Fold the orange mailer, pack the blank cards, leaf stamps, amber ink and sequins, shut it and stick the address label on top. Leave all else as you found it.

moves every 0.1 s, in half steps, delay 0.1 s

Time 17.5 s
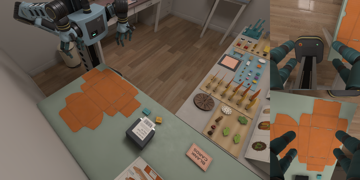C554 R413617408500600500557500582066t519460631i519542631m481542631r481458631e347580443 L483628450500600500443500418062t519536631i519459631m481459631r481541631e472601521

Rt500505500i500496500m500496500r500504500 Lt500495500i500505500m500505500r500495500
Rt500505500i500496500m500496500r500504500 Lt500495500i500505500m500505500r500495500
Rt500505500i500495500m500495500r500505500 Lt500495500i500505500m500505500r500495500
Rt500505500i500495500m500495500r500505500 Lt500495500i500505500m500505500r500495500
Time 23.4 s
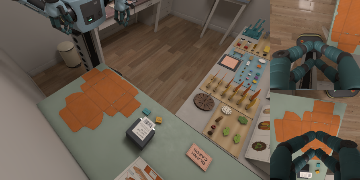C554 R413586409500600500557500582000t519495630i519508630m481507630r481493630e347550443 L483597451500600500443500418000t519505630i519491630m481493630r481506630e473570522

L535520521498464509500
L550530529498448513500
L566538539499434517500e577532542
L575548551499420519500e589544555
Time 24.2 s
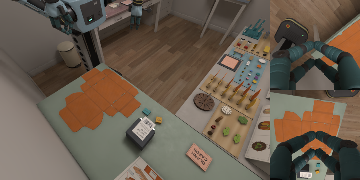C554 R413586409500600500557500582000t519495630i519508630m481507630r481493630e347550443 L502610463485599494513496401000t519505630i519491630m481493630r481506630e497579538

L576584617514372525500e568580632
L565586629516368525500e552582643
L553584639519368523500e533578649
Ri500496499e504498499 L540580643521368523500e513568650
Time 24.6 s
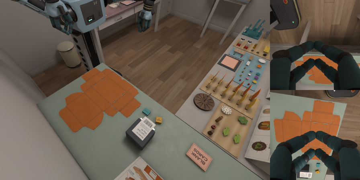C554 R413586409500600500557500582000t519495630i519508630m481507630r481493630e347550443 L516625482478596485578509438000t519505630i519491630m481493630r481506630e510593562

L528576644523372520500r500497499e495558647
L514568640522378519500e480544644
L501560631523388514500e469532630
L489548620522398512500e462518618
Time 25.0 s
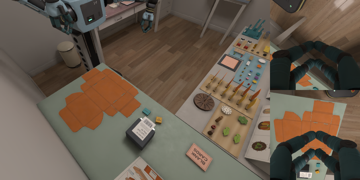C554 R413586409500600500557500582000t519495630i519508631m481507630r481493630e347550443 L522639507480596479596523513000t519505630i519491630m481493630r481506630e511604589

L485540606519410509500e460510597
L482530589517424508500e462502578
L482524572514440506500e467498560
L484516553512456505500i500504499
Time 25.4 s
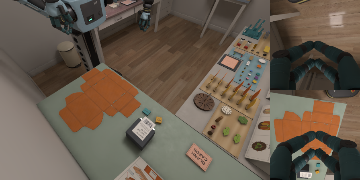C554 R413586409500600500557500582000t519495630i519508631m481507630r481493630e347550443 L520647526486597480572524566000t519505630i519491630m481493630r481506630e504607608

L489510532507474502500
L494504516504488501500
L497500505
hold
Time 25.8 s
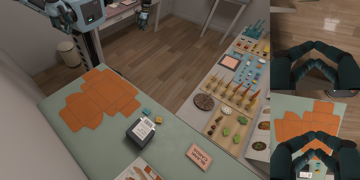C554 R413586409500600500557500582000t519495630i519508631m481507630r481493630e347550443 L518649533488598483556521580000t519505631i519492631m481493630r481506630e500606615

hold
hold
Lr500496499
L498498499
L497498497
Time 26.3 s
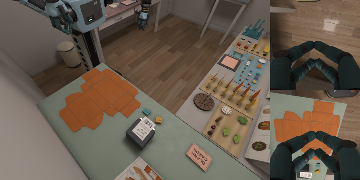C554 R413586409500600500557500582000t519495630i519508631m481507630r481493630e347550443 L518649533488598483556521580000t519505631i519492631m481493630r481506630e500606614

hold
hold
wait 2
R494504500
R481518493503502497500
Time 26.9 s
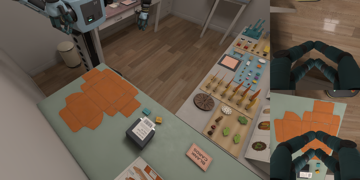C554 R413586409500600500557500582000t519495630i519508631m481507630r481493630e347550443 L518649533488598483556521580000t519505631i519492631m481493630r481506630e500606614

R464542485511502495500m500497498r500503498
R451570481519502492500
R446602487524498491500m500497499r500503499
R454632501530492487500
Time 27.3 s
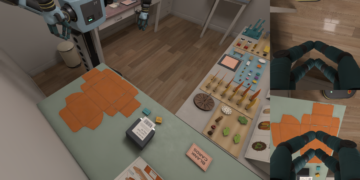C554 R407594407504600507558492581000t519495630i519508631m481507630r481493630e342555441 L518649533488598483556521580000t519505631i519492631m481493630r481506630e500606614

R477654521535484484500e445614456
R515664535532480482500e467638439 Lt500499499
R562660540523480481500e499650425
R605644544511482482500i500497498e533650420
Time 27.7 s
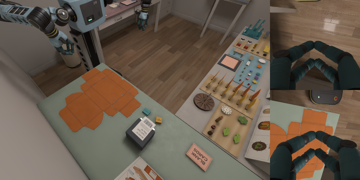C554 R405621410512595528548470582000t519495630i519508631m481507630r481493630e332574433 L518649533488598483556521580000t519505630i519492631m481493630r481506630e500606614

R632624551502486485500e568634420 Lt500498499
R639606555493496496500e593612427
R626594553487510506500e605588440
R607582544483522513500e604560455
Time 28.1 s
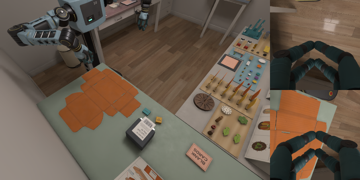C554 R427644418516594530540466585000t519495630i519508630m481507630r481493630e342599419 L518649533488598483556520580000t519505630i519492631m481493630r481506630e500606614

R583568534481526514500e591540469
R559550524482522509500e565524481
R536530515489516505500 Lr500497498
R514514506494508502500
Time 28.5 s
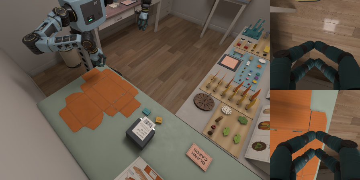C554 R442656424512598519553478582000t519495630i519508630m481507630r481493630e358608413 L518649533488598483556521580000t519505630i519492631m481493630r481506630e500606614

R502502501
Lr500497499
R498498501
hold
hold
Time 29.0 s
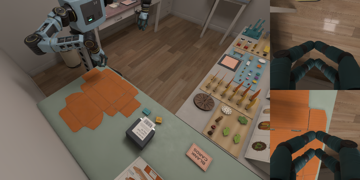C554 R443657424512598517555479581000t519495630i519508630m481507630r481493630e361609412 L518649533488598483556521580000t519505630i519492631m481493630r481506630e500606614

hold
R498500499i500496499
hold
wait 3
B501502497
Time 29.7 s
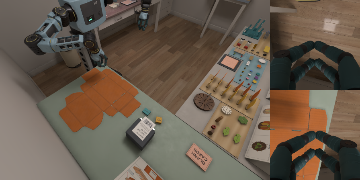C554 R443657424512598517555479581000t519495630i519508630m481507630r481493630e360609412 L518649533488598483556521580000t519505630i519492631m481493630r481506630e500606614

B503505491
B506510484
B508514478
B510517472
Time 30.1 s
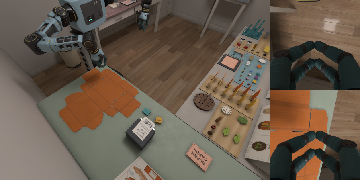C554 R442657424512598517557479579000t519495630i519508630m481507630r481493630e360609414 L520649531488598483558520579000t519505630i519492631m481493630r481506630e504606612

L501500504 B513521465
B515525459
B517528453
B519531448
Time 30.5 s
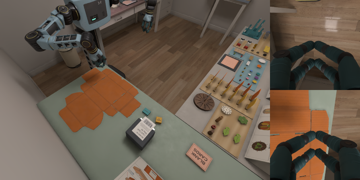C554 R440657424514598516565479573000t519495630i519508630m481507630r481493630e357609422 L528649522486598485565520573000t519505630i519492631m481493630r481506630e520606605

Rm500496498r500504498 B522534443
B524537438
B526539434
Rm500496499r500504499 B527541430
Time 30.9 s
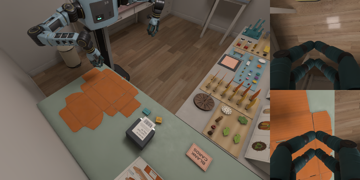C554 R437657424516598513576479562000t519495630i519508630m481506630r481494630e354609436 L539649507484598487576521561000t519505630i519492631m481493630r481506630e545606590

Lm500504499 B529543426
B530546422
B531548419
Lt500497499 B532549417
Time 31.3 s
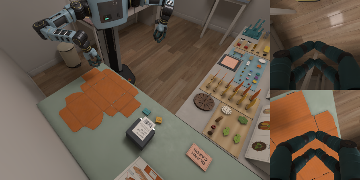C554 R432657425519598510587479544000t519495630i519508630m481506631r481494631e354609455 L550649484482598491588521543000t519505630i519492631m481493631r481506630e574606564

B534549415
B535550413
B535551412
Rr500503498 B534551412
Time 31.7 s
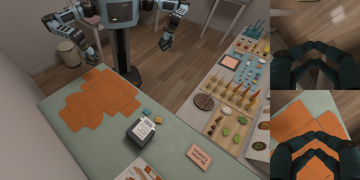C554 R427657428520598505596479521000t519495630i519508630m481506631r481494631e359609475 L556649455480598496596521520000t519505630i519492631m481493631r481506630e599606527

R499498502m500497498 Lt500498499 B534551413
B534551413
B534550414
B533549415
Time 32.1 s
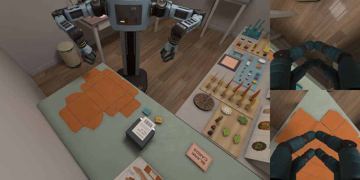C554 R423657431521598499598479496000t519495630i519508630m481506630r481493630e369609495 L555649425479598501598521495000t519505630i519492631m481493631r481506630e614606483

B532548418
B531547420
B530545423
B529544426
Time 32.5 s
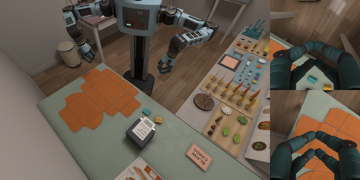C554 R419657436520598494594479472000t519495630i519508630m481507630r481493630e383609511 L546649398480598506594521472000t519505630i519492631m481493631r481506630e618606440

B527541430
B525539434
B523536439
B521533444
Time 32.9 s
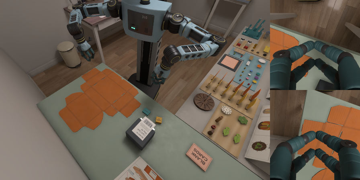C554 R418657440518598490586479453000t519495630i519508630m481507630r481493630e397609521 L534649376482598510586521453000t519505630i519492631m481493631r481506630e612606403

B519530450
B517527455
B515524461
B512520467
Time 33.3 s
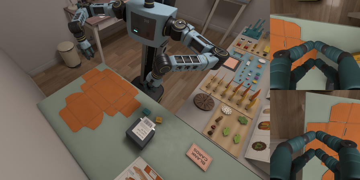C554 R417657443517598488578479441000t519495630i519508630m481507630r481493630e409609527 L522649363484598513578521440000t519505630i519492631m481493631r481506630e604606377

B509516473
B507512479
B505509485
B503505492
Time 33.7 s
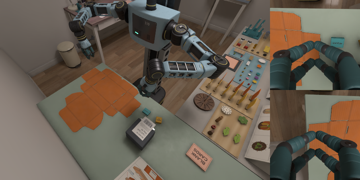C554 R417657445516598486573479434000t519495630i519508630m481507630r481493630e416609529 L515649356485598514572521434000t519505630i519492631m481493631r481506630e597606364

hold
hold
hold
R526524497 L492534529
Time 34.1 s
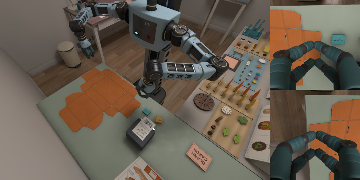C554 R417657446515598486572479433000t519495630i519508630m481507630r481493630e417609529 L513649355485598514571521433000t519505630i519492631m481493631r481506630e596606361

R550550492 L485568554
R569568488 L478594573
R572570489 L477598578i500503498
R574570489 L477598580
